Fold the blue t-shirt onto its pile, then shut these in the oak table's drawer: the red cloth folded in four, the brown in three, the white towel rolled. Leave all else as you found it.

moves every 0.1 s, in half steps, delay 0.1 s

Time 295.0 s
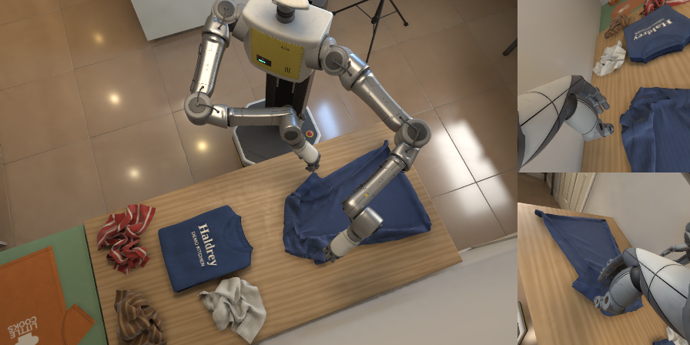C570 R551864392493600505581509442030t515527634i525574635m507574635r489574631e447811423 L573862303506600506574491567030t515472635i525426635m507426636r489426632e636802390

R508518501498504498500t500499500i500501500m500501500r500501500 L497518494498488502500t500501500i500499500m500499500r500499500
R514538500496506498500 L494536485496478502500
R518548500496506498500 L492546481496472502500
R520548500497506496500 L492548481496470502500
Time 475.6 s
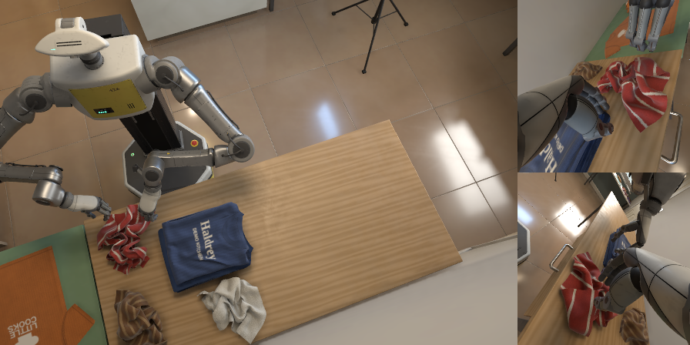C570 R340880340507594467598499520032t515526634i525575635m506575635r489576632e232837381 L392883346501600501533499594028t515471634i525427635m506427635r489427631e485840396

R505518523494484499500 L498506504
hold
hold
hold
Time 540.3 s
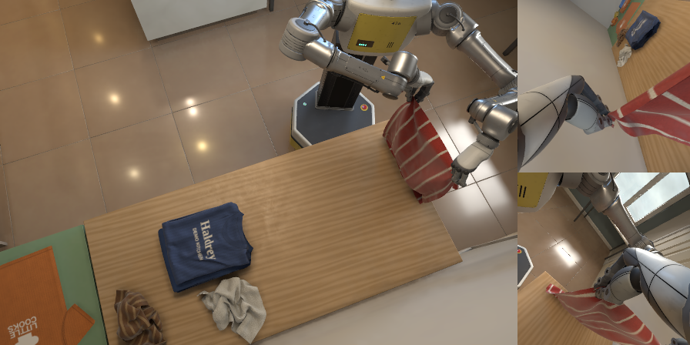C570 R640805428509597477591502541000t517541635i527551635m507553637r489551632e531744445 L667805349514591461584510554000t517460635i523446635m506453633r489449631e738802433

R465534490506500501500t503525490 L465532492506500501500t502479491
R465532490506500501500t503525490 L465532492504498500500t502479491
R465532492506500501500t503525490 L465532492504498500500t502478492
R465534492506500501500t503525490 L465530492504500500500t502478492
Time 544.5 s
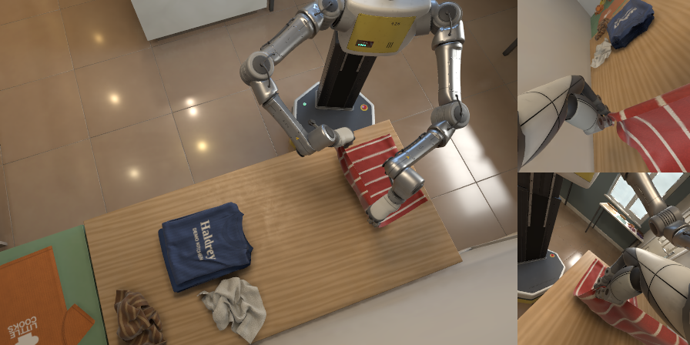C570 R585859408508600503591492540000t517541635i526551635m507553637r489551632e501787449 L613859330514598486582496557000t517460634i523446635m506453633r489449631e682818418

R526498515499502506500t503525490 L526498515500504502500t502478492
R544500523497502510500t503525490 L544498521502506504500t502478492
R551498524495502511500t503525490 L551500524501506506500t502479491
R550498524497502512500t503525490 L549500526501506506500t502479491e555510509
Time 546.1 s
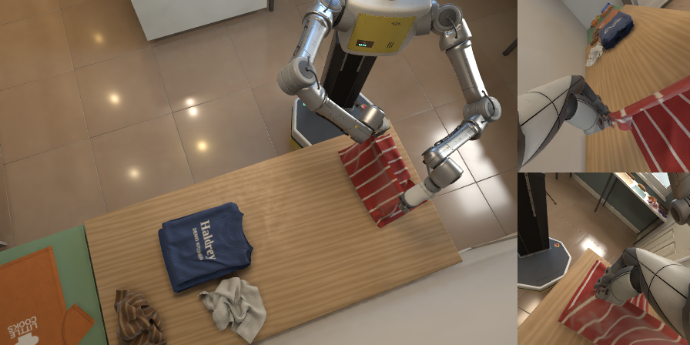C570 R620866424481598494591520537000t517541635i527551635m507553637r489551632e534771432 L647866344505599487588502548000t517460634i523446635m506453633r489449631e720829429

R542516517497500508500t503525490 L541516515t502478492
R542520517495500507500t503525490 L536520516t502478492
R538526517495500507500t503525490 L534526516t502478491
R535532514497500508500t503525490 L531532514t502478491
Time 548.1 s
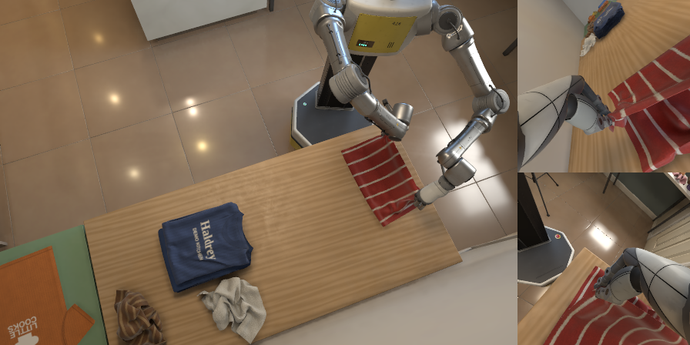C570 R645885432465593489586537535000t517541635i527551635m507553637r489551632e577774426 L669885352505599487588502548000t517460634i523446635m506453633r489449631e736838443

R515522508497500508500t503525490 L515520506502500500500t502478492
R527534513497500512500t503525490 L525534509506500503500t502478491
R530540516495500511500t503525490 L531540508506500503500t502479491
R529540513495500511500t503525490 L529538508506500503500t502479491
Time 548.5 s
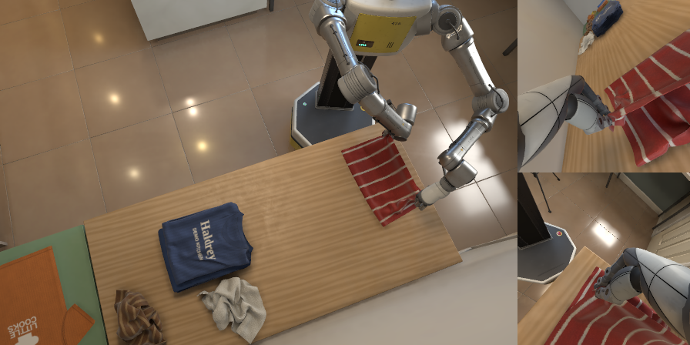C570 R648891433459590487584543534000t517541635i527551635m507553637r489551632e585776427 L673891353504599490588502548000t517460634i523446635m506453633r489449631e737839444

R527540513495500509500t503525490 L527538509506498503500t502478492
R525538513495500509500t503525490 L523536509506500501500t502478492
R519532510497500508500t503525490 L515532506506500501500t502478492
R515528510497498506500t503525490e524540505 L510528503506500501500t502478492
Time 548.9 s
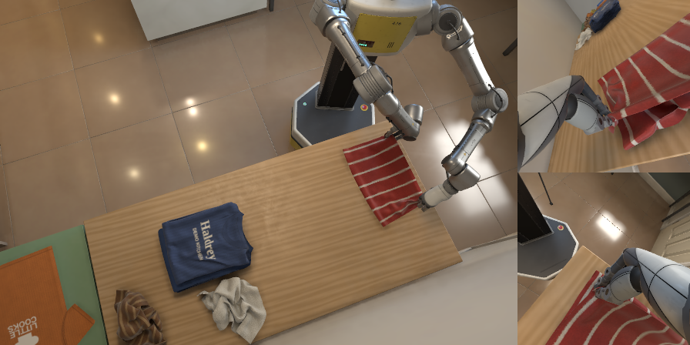C570 R654900436452586485580551533000t517541635i527551635m507553637r489551632e599781430 L679900354502600494588501548000t517460634i523446635m506453633r489449631e738842446

R511528507495498505500t503525490e514548502 L508526503506500501500t502478491e487502492
R513528508497500506500t503525490e512552501 L508526503506500501500t502478491
R513528508497500508500t503525490e516552504 L508524503504500502500t502478491
R511524507497500506500t503523491i495490496m499492496r500501500e511544505 L508522503504500502500t502480492i499514494m500501499r500499500e490510497
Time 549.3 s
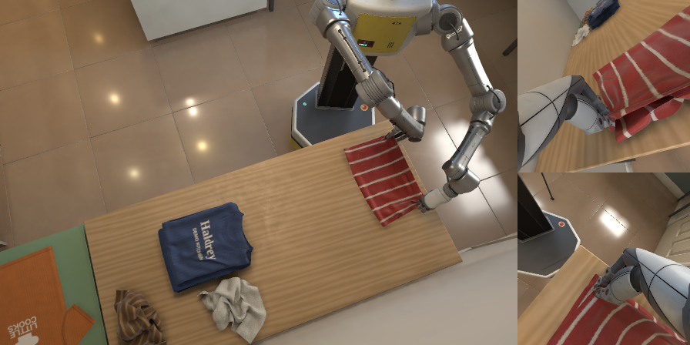C570 R657907437447583483577555532000t517542635i527551635m507553637r489551632e603790431 L681907355501600499588500548000t517460634i523446635m506453633r489449631e736843446

R505510505t501513495i497498499m499499497r500506500e506524503 L504510502t501488496i501505498m500494501r500494500e489500493
R500500504498500500500t500500498i499508500m499508498r500508500e500510500 Lt500500499i501492501m501486503r500489500e489498495
Rt499493499i501514501m499510498r500511500 Lt499507500i498487500m501483502r500486500
Rt499492500i500513500m500513500r500508499 Lt498509501i499488499m500485502r500489500
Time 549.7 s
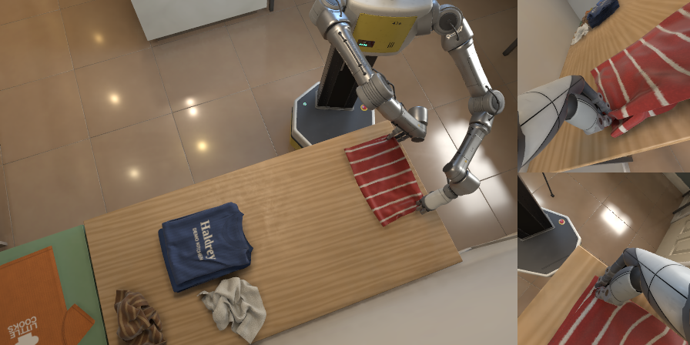C570 R658909437446582482576557531000t517542634i525556636m506557635r489558631e605795431 L682909355500600500588500548000t517458633i526442636m507445634r489441631e735844446

Ri500510500m500508501r500508500 Li499492499m500488500
Rm500504501 Lt500503501i500497500
Rt500499500i500504500 Lm500495500
Rt500501500 Li500501500
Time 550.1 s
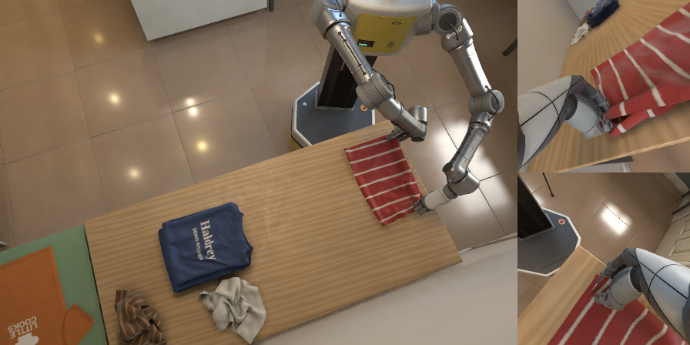C570 R658909437446582482576557531015t516534634i525565635m506565635r489567631e605795431 L682909355500600500588500548018t516466635i525432635m507431635r489433631e735844446

Rm500503501 Lt500499500
Ri500503501 Lm499500501
Lm499501501
R502500502500500498500t500497500i500507501m501507501r500503500 L502496502500500498500t500503500i500497500m500499501r500497500
R509498505503500492500m501508501 L509494505503500492500m500499500
R515496508506500487500i500508501m501508502e473520491 L517494508503500488500m501500499
R515496510506500485500m500507502e465526488 L519494508503500488500
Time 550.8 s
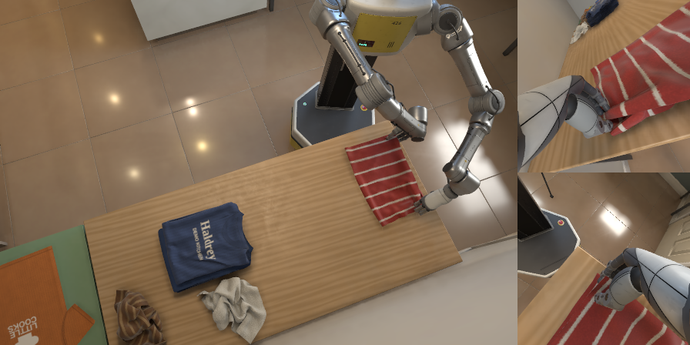C570 R660908438449584483578554532020t516532634i524569635m507569635r489570631e603797430 L684909355503600501587496548022t516468635i525431635m506429636r489430631e736842445

R513496508504500486500e471526490 L521494509503500488500
R515496508504500486500i501503501e475522493 L521494511503500488500
R515486506506500485500t499497500i501506501m500506501r500503500e471516490 L519484508503500492500t500502499i500498500m500498500r500497500
R509468507506500481500i501501500m500500499 L513470508500500498500t500503499i500497500
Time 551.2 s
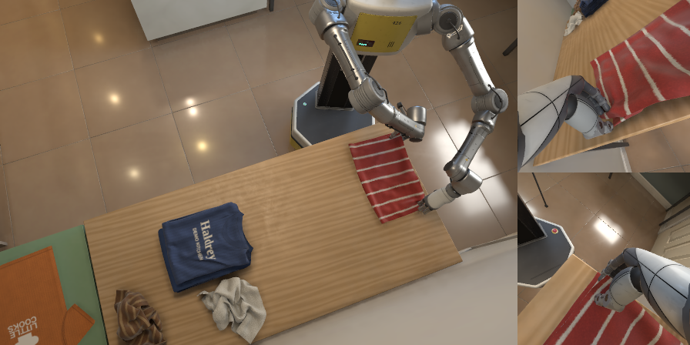C570 R664908439457589486583545534026t515532634i524574636m507574636r489570631e598799429 L688908357511599503587489548022t515468635i525430635m507430635r489430631e737840445

R503452504507500479500i500498500m500498499 L507452505500500504500t500503500
R502446504507500479500 L505444505499500506500i500499500
R502456504506500481500 L505456507500500504500
R500476502 L503476504
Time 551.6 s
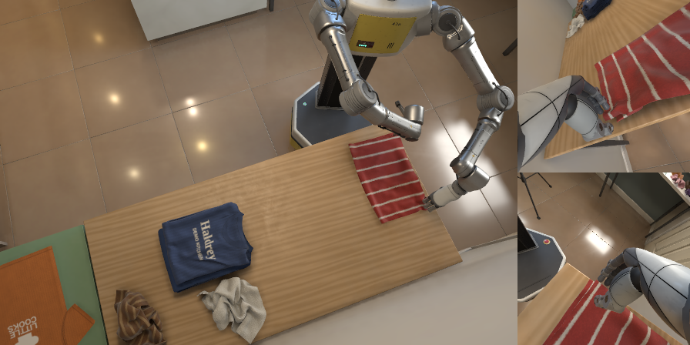C570 R666899440471595490588531536028t515529634i525573636m507573635r489573631e588797426 L691899358510599503587490548027t515471634i525427635m507428635r489427631e742837446

R500494502 L502492502500500502500
hold
hold
hold
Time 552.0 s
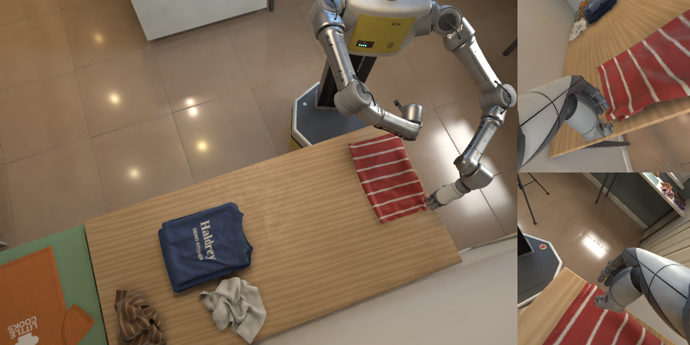C570 R667897440475597492589526536028t515529634i525573636m507573635r489573631e585797425 L692897358508600503587491548028t515472634i525427635m507428635r489427631e743836447

hold
R494498503 L494496503
hold
hold
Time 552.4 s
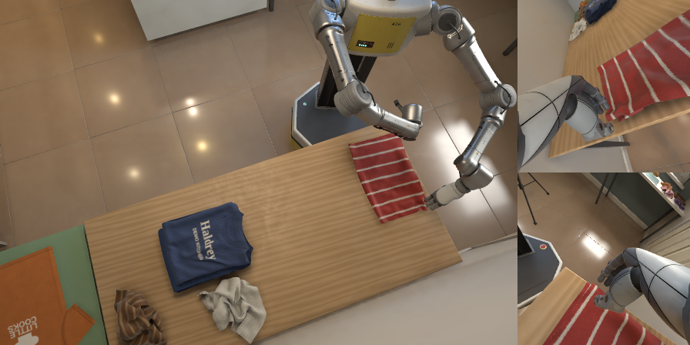C570 R666897440475597492590526536028t515529634i525573636m507573635r489573631e585797425 L691897358508600503587491548028t515472634i525427635m507428635r489427631e743836447

L498498502
hold
R496498502 Li500499500m500499500r500499500
R471486487500508496500t500499500i500501500m500501500r500501500 L498486500500494500500t500501500m500498500
R442470467501516494500 L498470496500488500500
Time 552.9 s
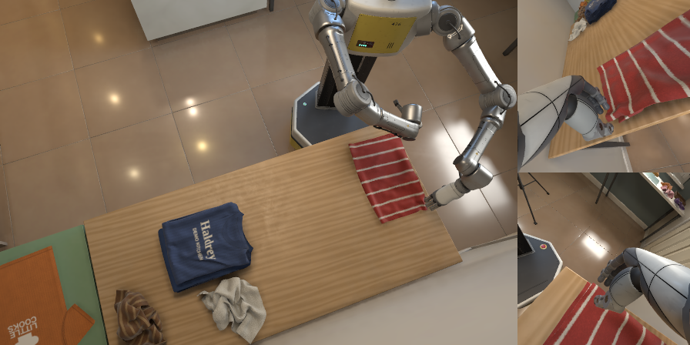C570 R664896439476597492591525534028t515529634i525573636m507573635r489573631e582795424 L691896358508600503586491550028t515472634i525427635m507427635r489426631e743836447

R425462457501520494500r500501500 L497462494498486500500
R421462456501522494500t500499500 L497462494498486502500
R425462455501522492500 L498464496500486502500
R425462455501522494500 L503464494500486500500
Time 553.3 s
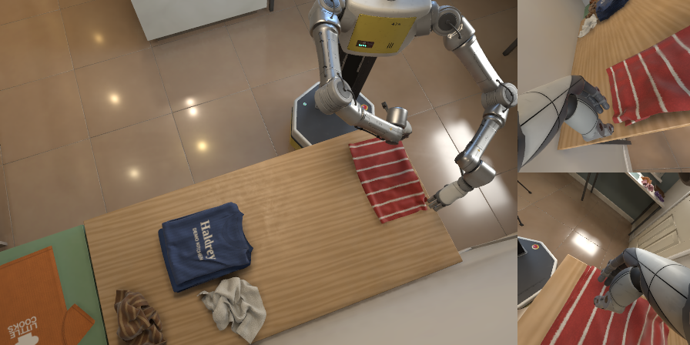C570 R650888430480598495596521521030t515528634i525574636m507574635r489574631e567789423 L691889356507600503581492558030t515472634i525426635m507426635r489426631e745834447

R425462455501522494500 L501464494500486500500e499482494
R425462455499522494500 L498464496500486502500
R423464457499520494500 L499464494500486502500
R423464457501520494500 L501464494500486502500
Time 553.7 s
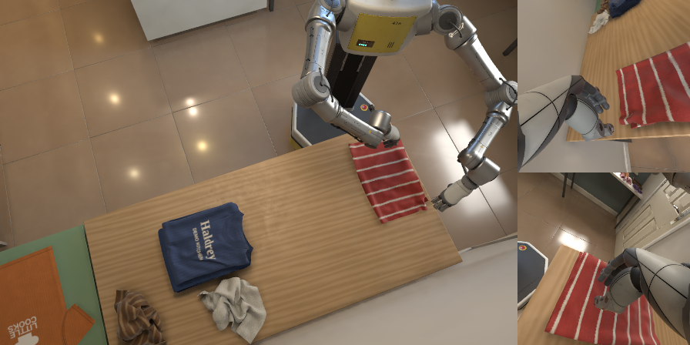C570 R634880419485599498599515505030t515528634i525574636m507574635r489574631e546783426 L691882354506600504575493566030t515472634i525426635m507426635r489426631e746831447

R425462457501522494500 L499464494498486500500
R425462455501522494500 L499464494498486500500
R425462457501522494500 L501464494500486502500
R423462457501522494500 L499464494500486502500
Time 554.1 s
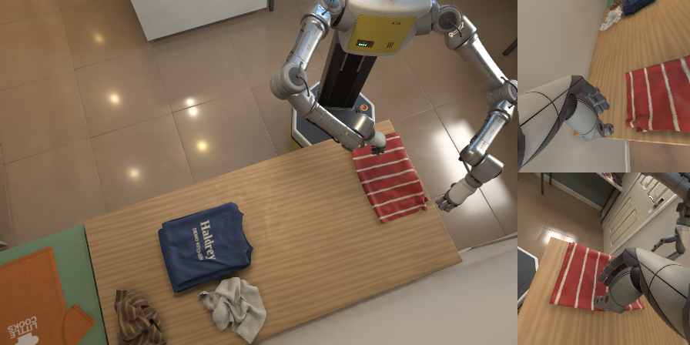C570 R617872409490599501599510488030t515528634i525574636m507574635r489574631e527781432 L691874352504600504567494574030t515472634i525426635m507426635r489426631e746828446

R425462457499520494500 L498464496500486500500
R427464457499520494500 L498464496500486500500
R451476472500514496500 L498474496
R481490490
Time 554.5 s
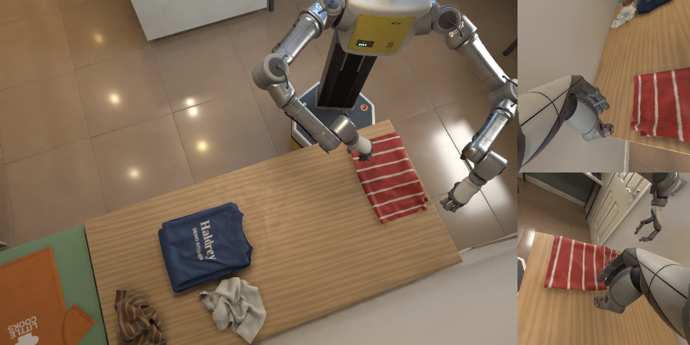C570 R602865399495600502596505473030t515528634i525574636m507574635r489574631e512780441 L691867351503600504559494581030t515472634i525426635m507426635r489426631e747826445

hold
hold
hold
hold
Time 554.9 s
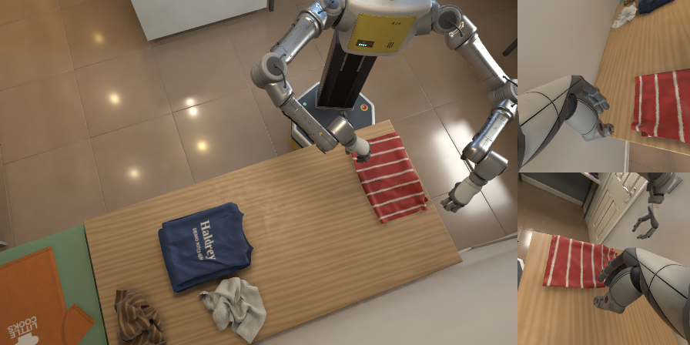C570 R601864399495600502596505472030t515528634i525574636m507574635r489574631e510780442 L691867350503600505559494580030t515472634i525426635m507426635r489426631e746825445

B499499503
B497494513
B494487528
B490480543
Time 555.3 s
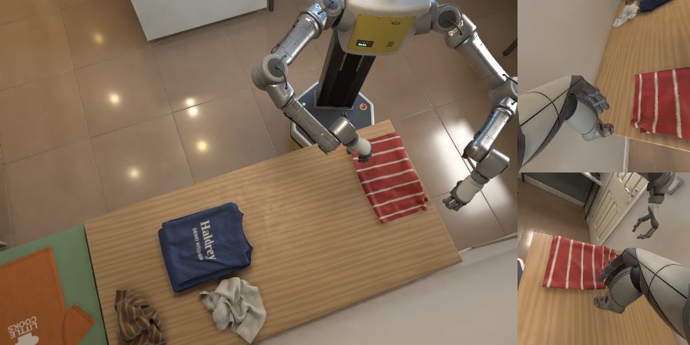C570 R603864399495600502597505475030t515528634i525574636m507574635r489574631e511780441 L695867353503600505557494582030t515472634i525426635m507426635r489426631e747825448

B487475554
B486471562
B486469567
B486469566
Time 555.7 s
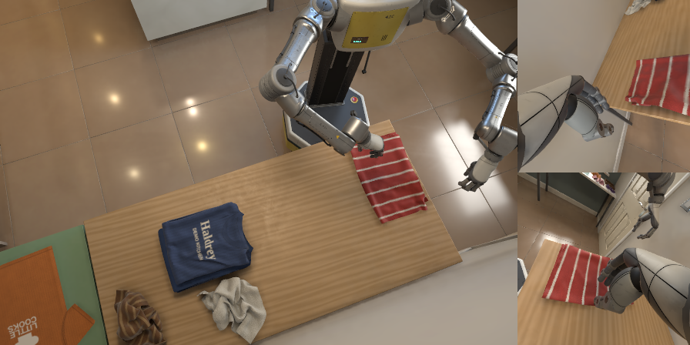C570 R616864404495600501600505492030t515528634i525574636m507574635r489574631e517779430 L714866374502600505542494591030t515472634i525426635m507426635r489426631e750825474

B486471561
B488476552
B491483539
B495490523
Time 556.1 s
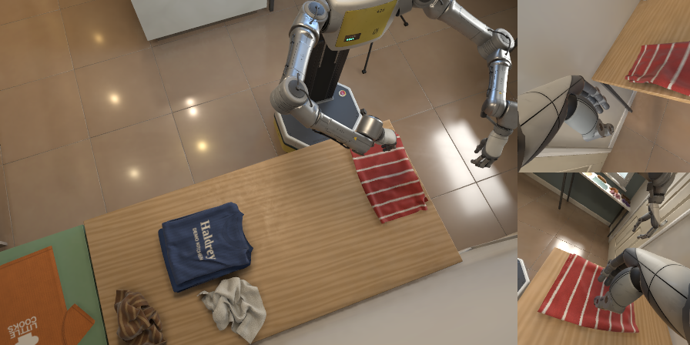C570 R628864410495600500599505510030t515528634i525574636m507574635r489574631e527780418 L730866398501600505526494597030t515473634i525426635m507426635r489426631e747825503

hold
hold
hold
hold
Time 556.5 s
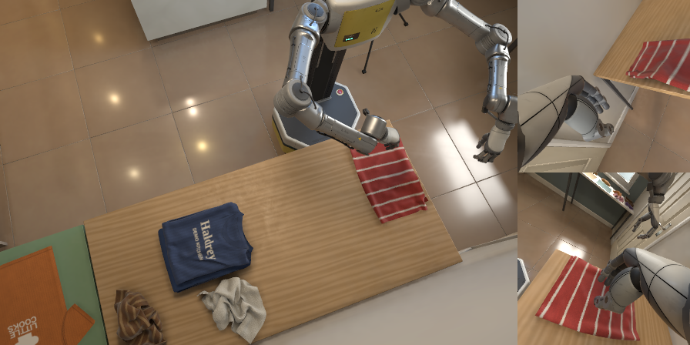C570 R630865410494600500599505512030t515528634i525574636m507574635r489574631e530780415 L732867401501600506523494597030t515473634i525426635m507426635r489426631e746825510

hold
hold
hold
hold
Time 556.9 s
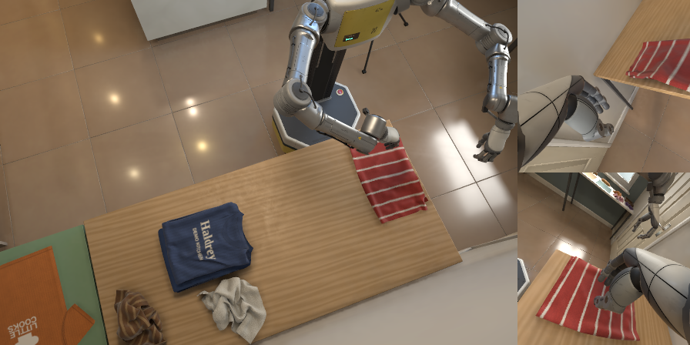C570 R630864411495600500599505512030t515528634i525574636m507574635r489574631e530779416 L732866401501600505523494597030t515473634i525426635m507426635r489426631e746825510

hold
hold
R500498504
R507494509501500494500
R524488519504498484500
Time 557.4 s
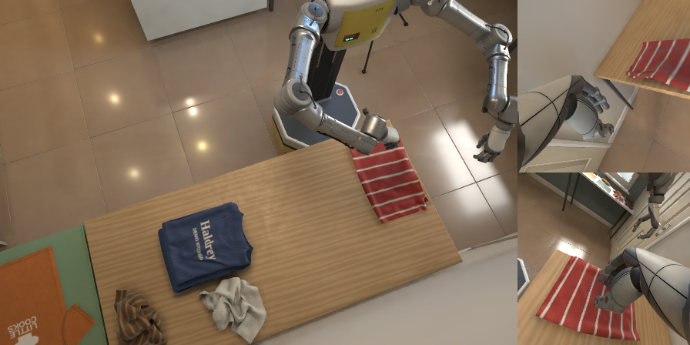C570 R630864411495600500599505512030t515528634i525574636m507574635r489574631e529780416 L732866401501600506523494597030t515473634i525426635m507426635r489426631e746825510

R543482531507498475500e498532496
R560470539508500463500e498536496
R569456543510504453500e488550499
R572442537508510447500e486568500
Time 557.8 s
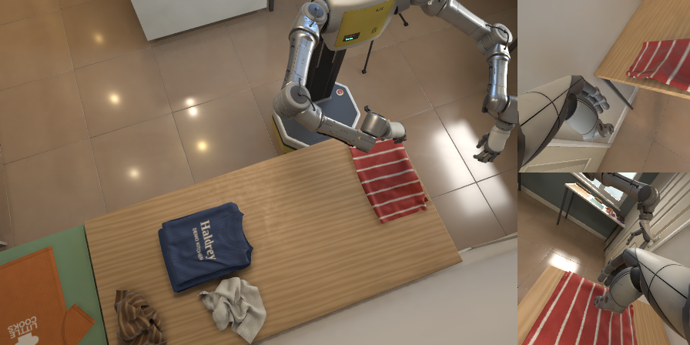C570 R640860417513599505598487513030t515528634i525574636m507574635r489574631e529784415 L732866401501600506523494597030t515473634i525426635m507426635r489426631e746825510

R568436522509520445500e482578500
R556430501509532445500
R535442480508542453500e473596511
R511458459508552465500e472594515
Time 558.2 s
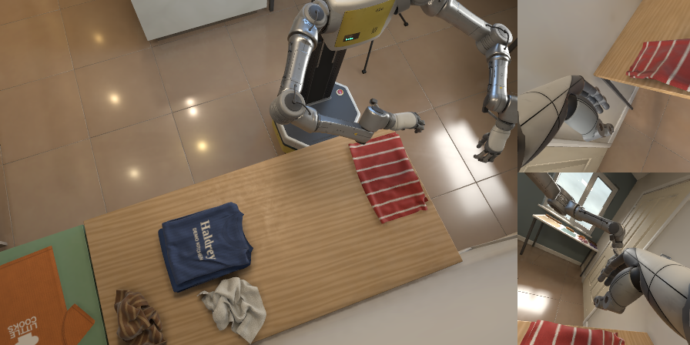C570 R656846421550586505587450497030t515528634i525574636m507574635r489574631e525796415 L732866401501600506523494597030t515473634i525426635m507426635r489426631e746825510

R482490446508558481500e471598521
R458520445510558497500e469600526
R435550454514556516500e470594531
R418574474517548530500e474580531
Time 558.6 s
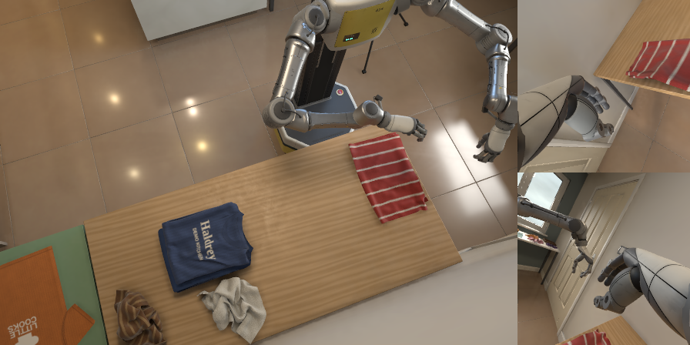C570 R655842409561579488570440461030t515528634i525574636m507574635r489574631e518814419 L732867401501600506523494597030t515473634i525426635m507426635r489426631e746825510

R410588497517538540500e474570531
R405592517517526546500e474566533
R405586533519516547500e478554532
R412574544519508545500e483542526
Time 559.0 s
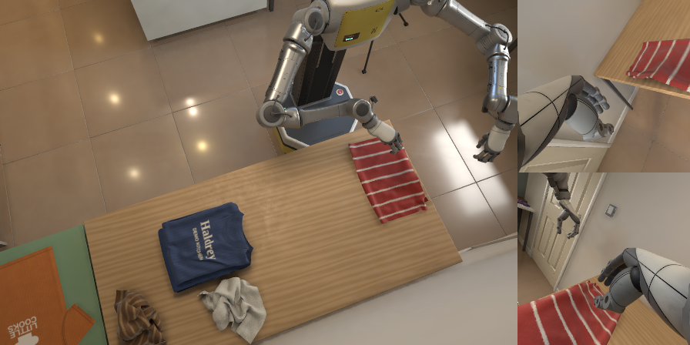C570 R635861407533593486568466435030t515528634i525574636m507574635r489574631e512830427 L732867401501600506523494597030t515473634i525426635m507426635r489426631e746825510

R424558545517502540500e487532521
R441542541514498532500e492522515
R458526529509496523500e497514510
R478512517505498513500
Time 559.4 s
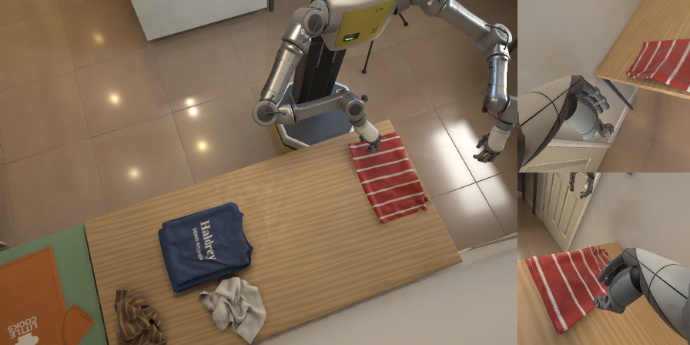C570 R617875416506600498572494431030t515528634i525574636m507574635r489574631e507838432 L732866401501600506523494597030t515473634i525426635m507426635r489426631e746825510

hold
hold
hold
hold
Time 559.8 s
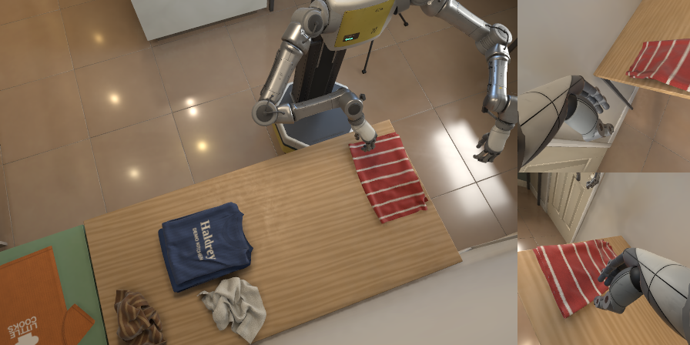C570 R614877418500600500573500432030t515528634i525574636m507574635r489574631e507839433 L732867401501600506523494597030t515473634i525426635m507426635r489426631e746825510

hold
hold
R500500502
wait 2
R500504502t500501500i500499500m500499500r500499500 L463508522498498500500t500499500i500501500r500501500
R502508504500502500500 L429520540498494500500m500501500
R501510506500504500500 L416524546498492500500
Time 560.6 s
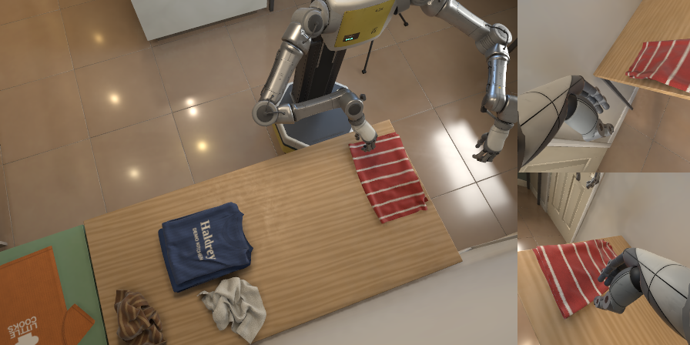C570 R615877418500600500573500432030t515528634i525574636m507574635r489574631e508839433 L729867403501600505522495597030t515472634i525426635m507426635r489426631e746827511

R499512506500504500500 L416524546498494500500
R500512504500504500500 L416526546498494502500
R502512504500504500500 L416526546498494502500
R502512504500504500500 L416524546500494502500
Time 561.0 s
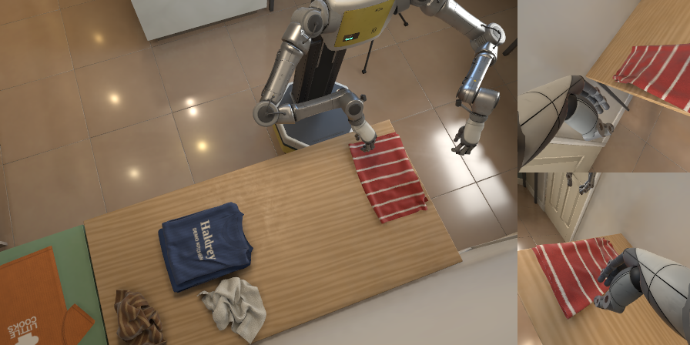C570 R615880419500600500571500429028t515528634i525573636m507573635r489573631e509842434 L711873413501600503517497599028t515472634i525427635m507427635r489427631e746835518

R502512504500504500500 L418524547500494500500
R501512506500504500500 L418526545498494500500
R501510506498504500500 L416526544498494502500
R502510504498504500500 L416524544500494502500
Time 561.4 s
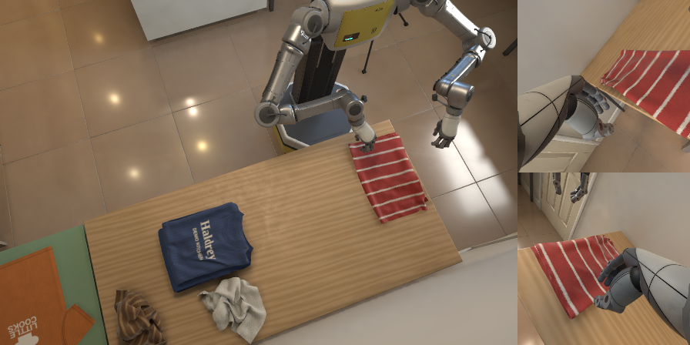C570 R616883420500600501569500427028t515529634i525573636m507573635r489573631e510845435 L693879422501600501512498599028t515472634i525427635m507427635r489427631e742844521

R502512504500504500500 L418524547500494500500
R502512504500504500500 L418526547498494500500
R502512504 L422524543498494500500
R500506504500502502500 L453514527
